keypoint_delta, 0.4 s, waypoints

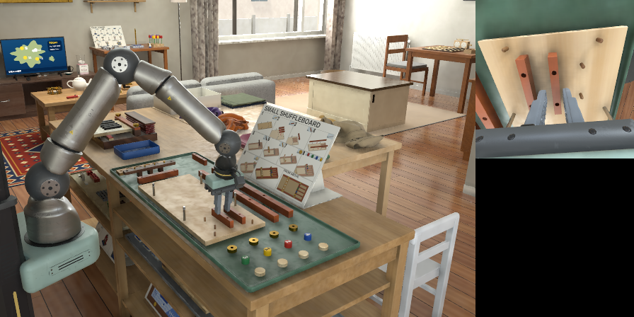R -46 627 1293, -8 99 13, -83 1 -56, 24. Base. Camera 693, 0 34 94, 100 0 0

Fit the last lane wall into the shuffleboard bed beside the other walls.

R485469585502500500494499495 B500500500
